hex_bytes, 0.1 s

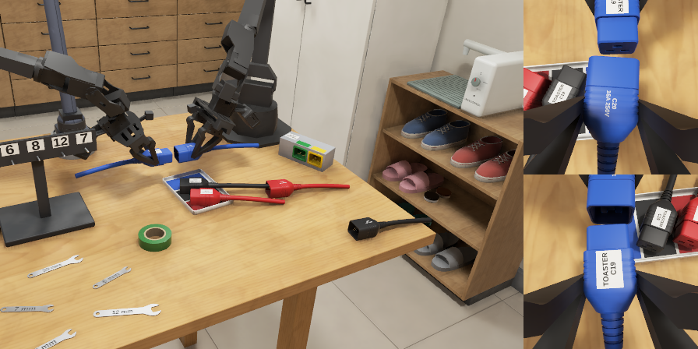R -195 546 982, 44 86 25, 52 -1 -86, 35. L -108 544 1027, -40 88 -26, -46 6 89, 37. Camera 619, 4 50 87, 100 -8 0

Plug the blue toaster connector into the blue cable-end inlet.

80E8027F97FB8068108BD8077FD8008058057E882D
